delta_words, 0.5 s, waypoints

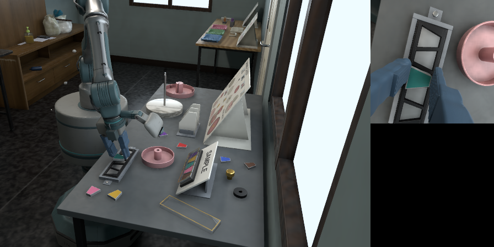R -181 605 949, 17 97 18, 96 -12 -24, 33. Base. Camera 648, 2 45 89, 100 -5 0

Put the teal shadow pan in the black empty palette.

R right 2 down 9 tipright 1 close 8 B500500500
